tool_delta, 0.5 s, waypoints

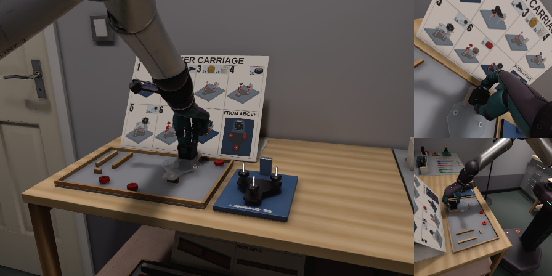R -58 327 871, 0 100 0, 32 0 95, 36, tips 15 21 124, 25 72 125, 7 73 125, -10 40 59, -21 39 53. Camera 388, -1 33 94, 100 2 0

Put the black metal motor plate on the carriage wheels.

R500500449500500500485t506541483i497478494m498480492r500501498l500501498
